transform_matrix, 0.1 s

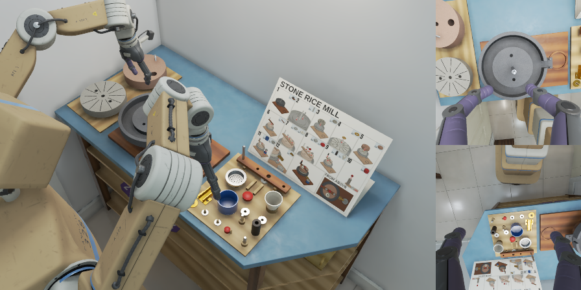R 398 -96 369, 0 0 -100, 0 100 0, 126, tips 0 -74 146, 0 74 147. L 526 382 304, 14 2 -99, 8 -100 0, 48, tips 0 34 146, 0 -31 146. Base. Camera 40 -610 1229, 41 50 -77, 77 -63 0
right matrix: -1.000 0.000 -0.001 0.398 0.000 1.000 -0.003 -0.096 0.001 -0.003 -1.000 0.369; gripper: 0.126; thumb: 0.000 -0.074 0.146; index: 0.000 0.074 0.147
left matrix: 0.987 0.085 0.139 0.526 0.084 -0.996 0.015 0.382 0.140 -0.003 -0.990 0.304; gripper: 0.048; thumb: 0.000 0.034 0.146; index: 0.000 -0.031 0.146
base: 0.000 0.000 0.000

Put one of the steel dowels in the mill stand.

right matrix: -1.000 0.000 -0.001 0.398 0.000 1.000 -0.001 -0.095 0.001 -0.001 -1.000 0.369
left matrix: 0.982 0.093 0.162 0.539 0.092 -0.996 0.018 0.391 0.163 -0.003 -0.987 0.298; gripper: 0.054; thumb: 0.000 0.036 0.146; index: 0.000 -0.035 0.147
